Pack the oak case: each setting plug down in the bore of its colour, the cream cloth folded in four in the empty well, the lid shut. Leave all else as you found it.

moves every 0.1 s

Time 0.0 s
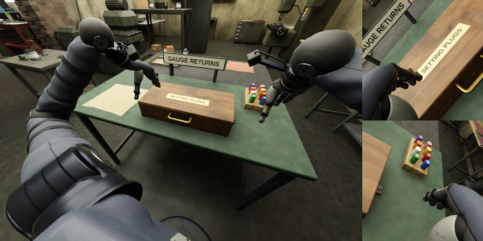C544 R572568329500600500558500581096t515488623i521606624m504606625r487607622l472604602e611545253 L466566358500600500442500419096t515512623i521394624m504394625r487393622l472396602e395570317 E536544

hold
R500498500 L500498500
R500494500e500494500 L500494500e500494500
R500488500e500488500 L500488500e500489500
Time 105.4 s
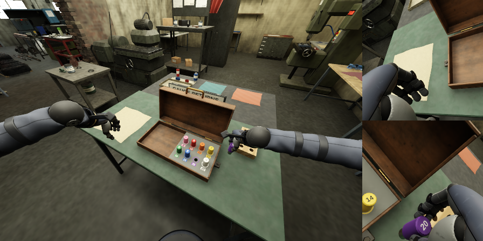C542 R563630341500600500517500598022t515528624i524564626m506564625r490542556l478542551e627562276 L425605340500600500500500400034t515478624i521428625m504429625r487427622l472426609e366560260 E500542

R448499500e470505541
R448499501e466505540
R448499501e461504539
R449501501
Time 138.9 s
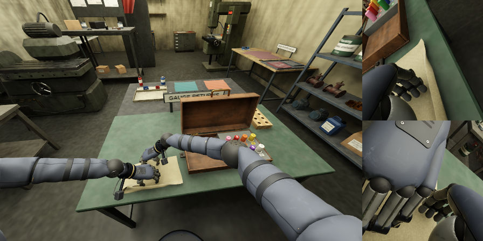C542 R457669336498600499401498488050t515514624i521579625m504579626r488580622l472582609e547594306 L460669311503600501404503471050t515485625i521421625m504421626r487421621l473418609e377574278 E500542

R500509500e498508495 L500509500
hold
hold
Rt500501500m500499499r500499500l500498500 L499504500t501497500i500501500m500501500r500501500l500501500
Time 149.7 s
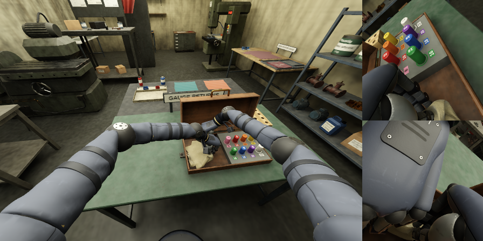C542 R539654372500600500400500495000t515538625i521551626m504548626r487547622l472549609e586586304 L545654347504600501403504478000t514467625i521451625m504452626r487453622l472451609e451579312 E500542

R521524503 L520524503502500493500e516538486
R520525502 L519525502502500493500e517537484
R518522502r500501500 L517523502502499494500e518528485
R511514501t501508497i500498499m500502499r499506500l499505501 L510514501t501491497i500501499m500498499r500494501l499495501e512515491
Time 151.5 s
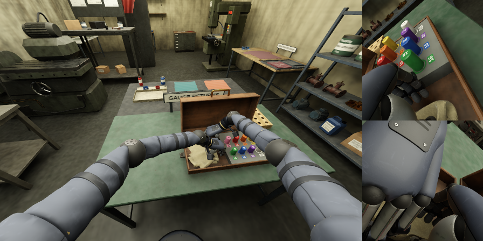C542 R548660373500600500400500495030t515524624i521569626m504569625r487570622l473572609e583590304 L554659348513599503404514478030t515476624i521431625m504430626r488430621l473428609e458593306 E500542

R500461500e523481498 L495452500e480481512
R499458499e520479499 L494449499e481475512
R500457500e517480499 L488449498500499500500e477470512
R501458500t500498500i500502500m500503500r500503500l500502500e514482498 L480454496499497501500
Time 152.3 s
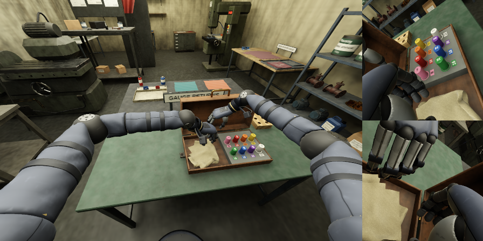C542 R552625373497600502401497511035t515522624i521572626m504572625r487572622l473574609e602575300 L532625343508600503409508459030t515476624i521431625m504430626r488430621l473428609e431571313 E500542

R517468502502520505500 L453482489497486504500
R518468502501521505500 L452483490497487504500t500504500i500496500m500496500r500496500l500496500
R517468503501521505500 L451484492498488504500t500513500i500487500m500488500r500488500l500490500e461483488
R515469504502520505500e521485483 L450486494498487504500t500519500i500481500m500484500r500482501l500481500
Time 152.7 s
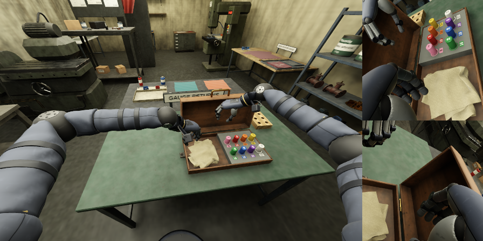C542 R559613375492600505408490538035t515522624i521572626m504572625r487572622l473574609e613570292 L513618340503600501418503443040t515480624i521426626m504425626r488425621l473424609e413564309 E500542

R513470506502520504500 L449488496498484503500m500485500
R511471509502521504500 L448490498499482501500r500492500
R508472512503521505500 L448492500499482501500
R505471516504520505500 L447493501499483501500
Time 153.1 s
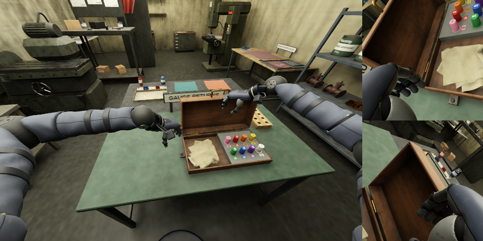C542 R564598380487598514428481567035t515522624i521572626m504572625r487572622l473574609e619564287 L487613339500600500438501422069t515495624i521411625m504411626r488410622l473410609e396561300 E500542

R501472520505520504500 L447494501499483501500e466495472
R498472523506520504500 L448495501500484500500e469495470
R495473526507520504500 L448495502500484500500e471495469
R493476529507520503500 L447494502499484501500e473495468
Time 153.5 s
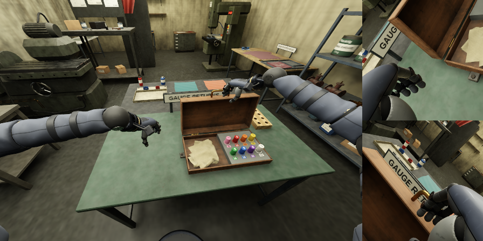C542 R563586391487596526453471583035t515522624i521572626m504572625r487572622l473574609e618559288 L464610339500600500459501409070t515496624i521411625m504411626r488410622l473410609e381559286 E500542

R492478530506520503500 L448494501499484501500e476497466
R491480529506519504500 L448494502500484500500e478497467
R492487528506517503500 L448494502500483500500
R494495526506515502500 L448493501500483500500
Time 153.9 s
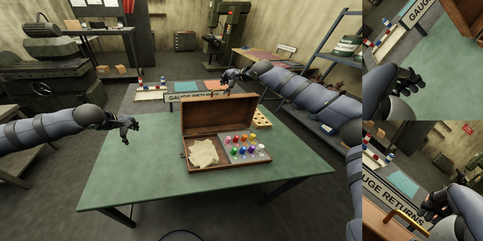C542 R559579404491592537478462590035t515522624i521572626m504572625r487572622l473574609e611555295 L441607340501600500483500401070t515496624i521411625m504411626r488410622l473410609e371558271 E500542

R495506525505511501500 L450494501500484501500
R496513522503508501500 L455495501499486501500
R498510514502505500500 L473497501499492500500
L491499501500497500500
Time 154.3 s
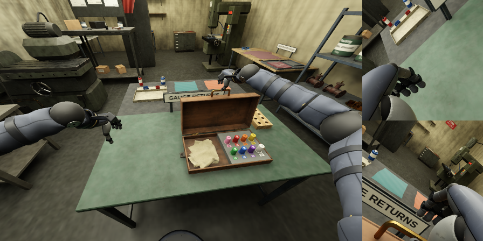C542 R558582412494591542488458590035t515522624i521572626m504572625r487572622l473574609e605558300 L426605340501600500500500400070t515496624i521411625m504411626r488410622l473410609e366558259 E500542

hold
hold
hold
hold
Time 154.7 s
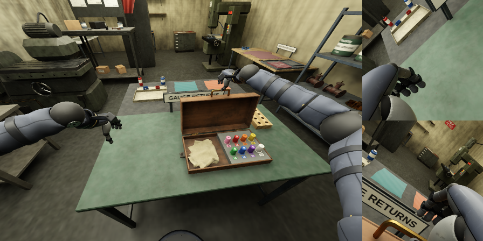C542 R558582412495590542488457590035t515522624i521572626m504572625r487572622l473574609e604558300 L425605340500600500500500400070t515496624i521411625m504411626r488410622l473410609e366558260 E500542

R499501500
hold
hold
R500499499
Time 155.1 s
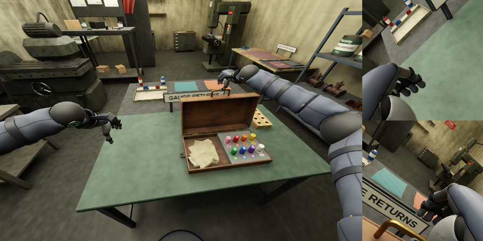C542 R558582412495590542488457590035t515522624i521572626m504572625r487572622l473574609e604558300 L426605340500600500500500400070t515496624i521411625m504411626r488410622l473410609e366558260 E500542

hold
hold
Lt500501500i500499500
Lt500504501i500494501m501497500r500507499l499500500
Lt500510500i501489500m501492500r500529490l502518502
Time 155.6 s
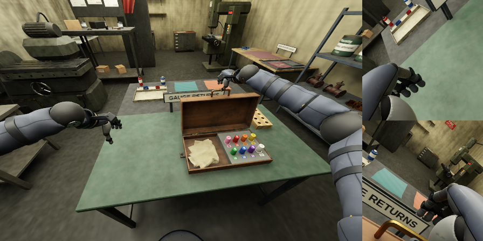C542 R558582412495590542488457590035t515522624i521572626m504572625r487572622l473574609e604558300 L426605340500600500500500400073t515497625i521409626m504410626r488412622l473411609e366558260 E500542

Lt500513499i502489500m502487500r502546467l506543489
R500500500 Lt500512498i502490498m502487499r503538453l507548463
Lr502516460l503527449
Lr501503479l499504467
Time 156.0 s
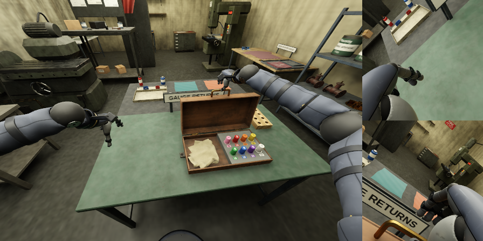C542 R558582412495590542488457590035t515522624i521572626m504572625r487572622l473574609e604558300 L426605340500600500500500400096t515512623i523395624m506395625r490459571l479463567e366558260 E500542

Ll499498488
Lr500501497l501500498
Lr500500498l501499497
L511504502t500492501i500512501m500510500
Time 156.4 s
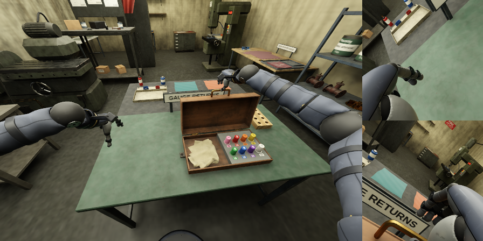C542 R558582412495590542488457590035t515522624i521572626m504572625r487572622l473574609e604558300 L426606340500600500500500400096t515513623i524395624m506395625r490460567l479461561e366558260 E500542

L531511507500498500500t500488501i500516501m500513500l500499498e513500532
L547516511500497501500t500486501i500513500m500513500l500500499
L553518513500497501500t500490501i500512500m500513501
L554519513500497500500i500513500m500513500
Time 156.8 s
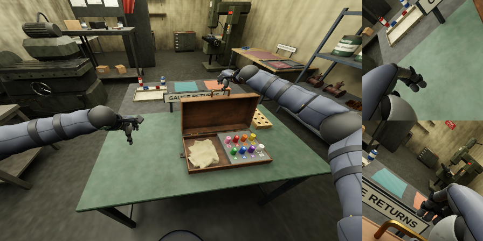C542 R558583412495590542488457590035t515522624i521572626m504572625r487572622l473574609e604558300 L446613345500600499504499400068t515497625i523415625m506413625r490460566l479461560e375559277 E500542

L553518512500497500500t500496498i500513500m500512500e537510547
L553518511501496500500t500491499i500505500m500510500e540509544
L553518511501496500500t500489500i500504500m500505500e545509541
L553518512500497500500t500488500m500503500
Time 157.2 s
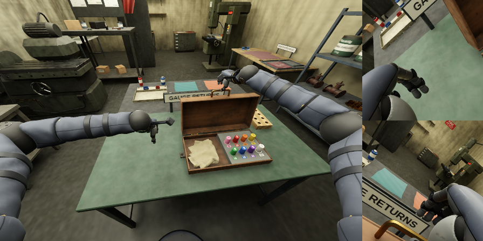C542 R558582412495590542488457590035t515522624i521572626m504572625r487572622l473574609e604558300 L470621350500600500510500400048t515487624i523425625m506424625r490460566l479461560e393564297 E500542

L553518512500497500500t500497500i500503500m500502500r500500499
L553518512501497500500t500499500i500501500r500500499
L553518511501497500500t500499500e552512522
L552518511501497499500t501493499i500503499m500503499r500500499l500500499e555511518
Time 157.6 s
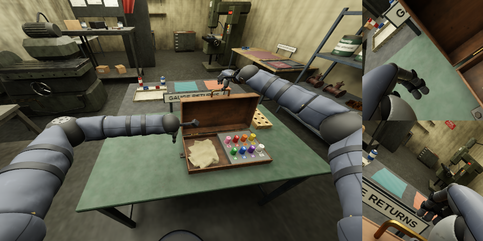C542 R558583412495590542488457590035t515522624i521572626m504572625r487572622l473574609e604558300 L493629356500600500515500401042t515483624i523426625m506426625r490460566l479461560e416570309 E500542

L552518512500497499500t500499500i501500500m500501500r500500501l501500500e555512513
L550521512500496500500t500499500i500499500m500499500r500500501l501500500e556514508
L547525511501496500500e554516503
L538532508501497500500e546519498
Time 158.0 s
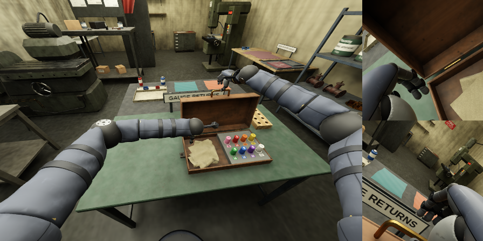C542 R558583412495590542488457590035t515522624i521572626m504572625r487572622l473574609e604558300 L512638360500600499520500402040t515481624i524426625m506426625r490460566l479461559e440576313 E500542

L526540506e534522494
L514542504
L505540502e512528489
L500529501e504524490
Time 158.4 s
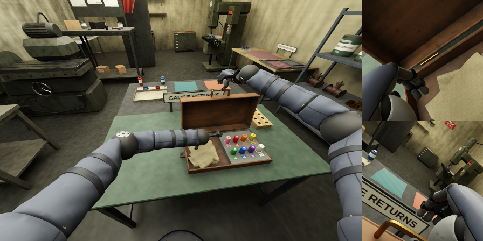C542 R558582412495590542488457590035t515522624i521572626m504572625r487572622l473574609e604558300 L521657362500600499521499402040t515481624i523426625m506426625r490460566l479461559e452587310 E500542

L499513499
L498503500
hold
L499500500
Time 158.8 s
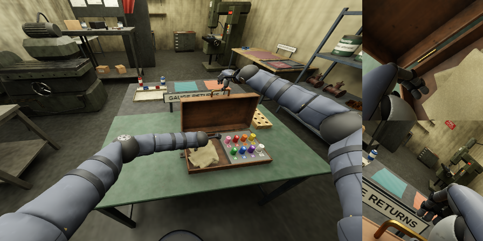C542 R558582412495590542488457590035t515522624i521572626m504572625r487572622l473574609e604558300 L520659362500600500521500402040t515481624i523426625m506426625r490460566l479461559e452590309 E500542

L499504499501500500500
L498513499502499500500e501515493
L498518498502499500500e502521490
L499516498e502517491
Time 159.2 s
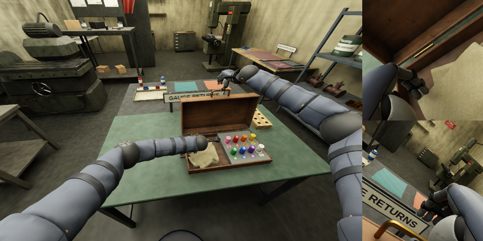C542 R558583412495590542488457590035t515522624i521572626m504572625r487572622l473574609e604558300 L520664362500600502522502402040t515481624i523426625m506426625r490460566l479461559e453595306 E500542

L499512500e503512494
L499511500501499500500e503510494
L500509499e503508495
Le501504498
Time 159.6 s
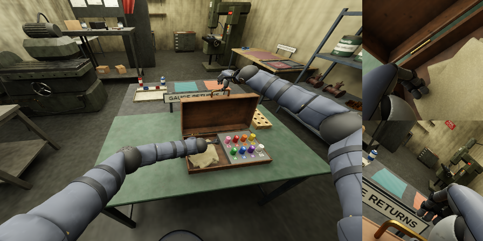C542 R558582412495590542488457590035t515522624i521572626m504572625r487572622l473574609e604558301 L520667362500600503523503403040t514481624i523426625m506426625r490460566l479461559e454599304 E500542

Lt501496500i500504500m500505500
hold
Li500504500m500505500
L499505501500500501500t501496500i500504500m500505500
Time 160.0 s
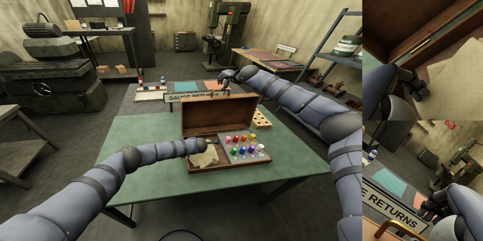C542 R558582412495590542488457590035t515522624i521572626m504572625r487572622l473574609e604558301 L520667362500600502522502403034t514479624i523430625m506431625r490460566l479461559e454599304 E500542

Li500504500m500505500
Lt501501500i500504500m500505500
Li500504500m500505500
Li500504500m500505500
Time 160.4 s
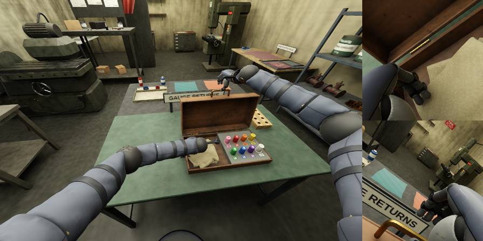C542 R558582412495590542488457590035t515522624i521572626m504572625r487572622l473574609e604558301 L520667362500600502522502403029t514481624i523436625m506438625r490460566l479461559e454599304 E500542

Lt501500501i500504500m500505500
Li500504500m500505500
Li500504500m500505500
Li500504500m500505500
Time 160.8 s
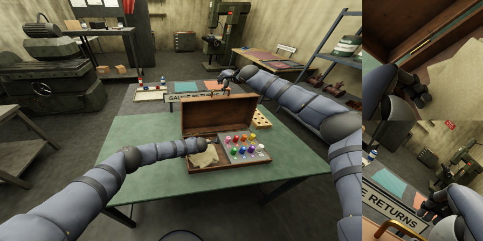C542 R558582412495590542488457590035t515522624i521572626m504572625r487572622l473574609e604558301 L520667362500600502522502403023t514480624i523441625m506444625r490460566l479461559e454599304 E500542

Li500504500m500505500
Li500504500m500505500
Li500504500m500505500
Li500505500m500505500
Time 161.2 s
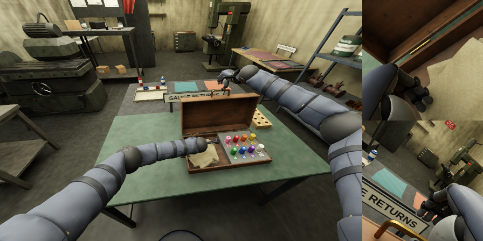C542 R558582412495590542488457590035t515522624i521572626m504572625r487572622l473574609e604558301 L520667362500600502522502403018t514480624i524445625m506450625r490460566l479461559e454599304 E500542

Li500505500m500504500
Li500505500
Li500505499
Lt501492499i500502499m500502499
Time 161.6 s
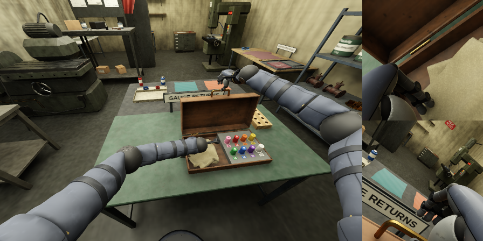C542 R558582412495590542488457590035t515522624i521572626m504572625r487572622l473574609e604558301 L520667362500600502522502403013t514480624i524451625m506453626r490460566l479461559e454599304 E500542

Lt502487499i499502499m500504498r500500498l500500498
Lt502484498i499502499m499505498r500500497
Li499503499m499503498r500500497l500500497
Lt501491498i499504499r500500497
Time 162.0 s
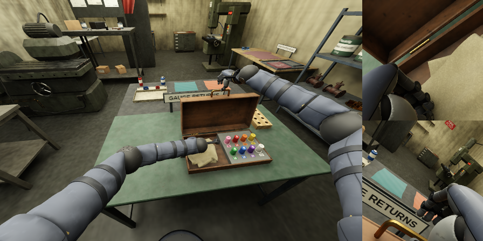C542 R558582412495590542488457590035t515522624i521572626m504572625r487572622l473574609e604558301 L520667362500600502522502403000t515467623i523454624m505458623r490460563l479461557e454599304 E500542

Lr500500497l501500498
Lr500500497l501499498
Lr500500497l500499498
L500502498500499500500t501496499i500502499l500500498
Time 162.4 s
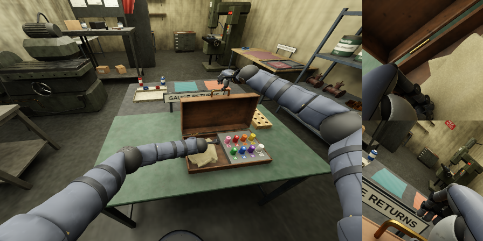C542 R558582412495590542488457590035t515522624i521572626m504572625r487572622l473574609e604558301 L520668362500600503523503403000t515466622i522456624m505457623r491460560l479460554e454599304 E500542

L502498496500496500500r500499497l500500498
L505494494500495500500l500499498
L507490493500495500500t500496499
L505491495501495500500t500499500i500499501m500497501
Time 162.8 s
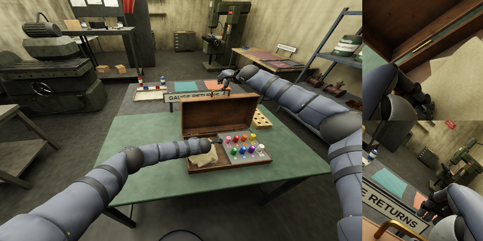C542 R558583412495591542488457590035t515522624i521572626m504572625r487572622l473574609e604558300 L522665359500600502529502404000t515465622i523456624m505457623r491459557l479459552e456599303 E500542

Lt500510502i503485504m502481504r499500503l500500502
Lt500522502i502467503m502462505r499499505l501502506
Lt500525502i501465502m501465501r500501507l500501504
Lt500517500i500474498m500479498
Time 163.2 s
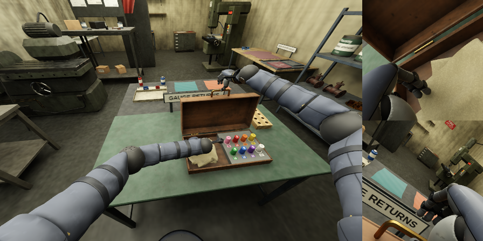C542 R558582412495590542488457590035t515522624i521572626m504572625r487572622l473574609e604558300 L522664359499600503531503405051t515487625i525423627m507420627r490460563l479460557e457599303 E500542

Li498487497m499491497r500501503l500500502
Lr500500502l501501503
hold
Ll500500501
hold
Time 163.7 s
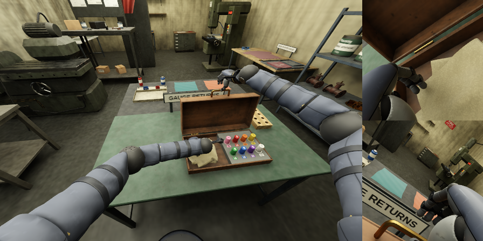C542 R558582412495590542488457590035t515522624i521572626m504572625r487572622l473574609e604558300 L522664359499600503531503405062t515492624i524414625m506414625r490460566l479461559e457599303 E500542

L500502500
L500506499
L500510499
L500510500
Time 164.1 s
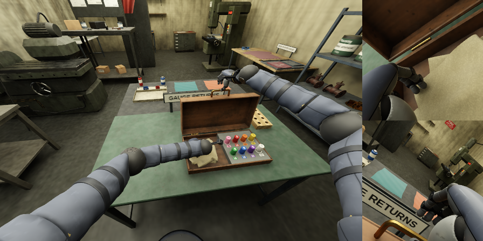C542 R558582412495590542488457590035t515522624i521572626m504572625r487572622l473574609e604558300 L522667359499600503531503405062t515492624i524414625m506414625r490460566l479461559e457600303 E500542

L500508500
Lt501495500i500505500m500504500
Lt501494500i500506500m500505500
L498506501500500501500i500506500m500505500
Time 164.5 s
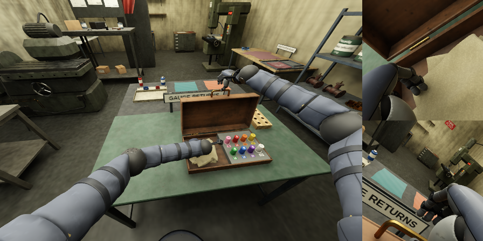C542 R558582412495590542488457590035t515522624i521572626m504572625r487572622l473574609e604558301 L523667359500600502530502405056t514490624i523419625m506418625r490460566l479461559e458600303 E500542

Lt501494500i500505500m500505500
Li500505500m500505500
Li500504500m500505500
Lt501499500i500504500m500505500
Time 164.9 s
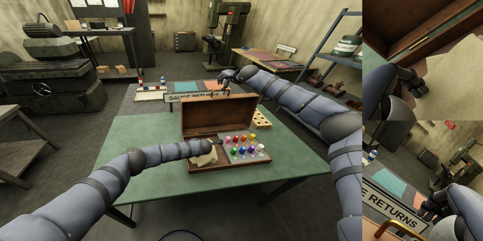C542 R558582412495590542488457590035t515522624i521572626m504572625r487572622l473574609e604558301 L523667359500600502530502405050t514490624i523425625m506425625r490460566l479461559e458600303 E500542

Li500504500m500505500
Li500504500m500505500
Lt501498501i500504500m500505500
L498505500i500504500m500505500
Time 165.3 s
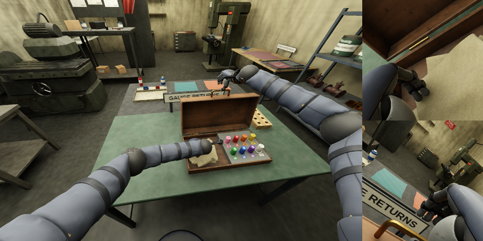C542 R558582412495590542488457590035t515522624i521572626m504572625r487572622l473574609e604558301 L523667359500600502530502405045t514491624i523430625m506431625r490460566l479461559e458600303 E500542

Li500504500m500505500
Li500504500m500505500
Li500504500m500505500
Li500504500m500505500
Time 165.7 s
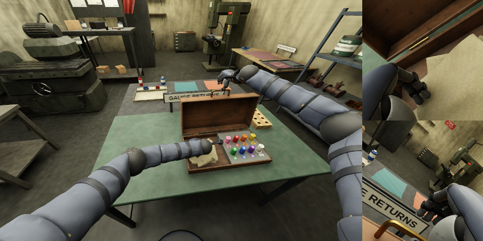C542 R558582412495590542488457590035t515522624i521572626m504572625r487572622l473574609e604558301 L523667359500600502530502405039t514491624i523435625m506437625r490460566l479461559e458600303 E500542

Li500504500m500505500
Li500504500m500505500
Li500504500m500505500
Li500504500m500505500
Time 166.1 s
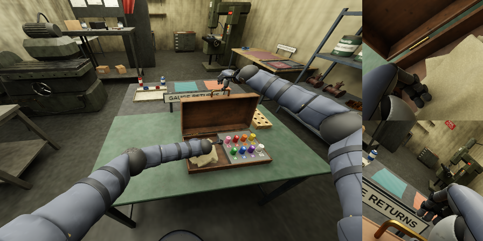C542 R558582412495590542488457590035t515522624i521572626m504572625r487572622l473574609e604558301 L523667359500600502530502405034t514490624i524440625m506443625r490460566l479461559e458600303 E500542

Li500504500m500505500
Li500504500m500505500
Li500504500m500506500
Li500504500m500506499
